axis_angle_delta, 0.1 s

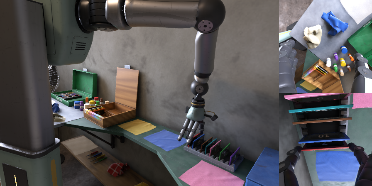R 278 -586 61, 0 -1 -100, -90 44 0, 105, tips 0 -64 146, 23 102 130, 0 59 147, -23 100 131. L 368 371 303, -1 0 -100, 97 25 -1, 126, tips 0 76 145, 23 -74 147, 0 -74 147, -23 -74 147. Base. Camera -543 -585 454, 92 32 -24, 33 -94 2

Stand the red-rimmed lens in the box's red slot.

right position: 0.0 0.0 0.0; gripper: 8.9; thumb: 0.0 0.8 0.1; index: 0.0 -0.6 0.5; middle: 0.0 -1.4 0.1; ring: 0.0 -0.7 0.5
left position: 0.0 0.0 0.0
base: 0.0 0.0 0.0
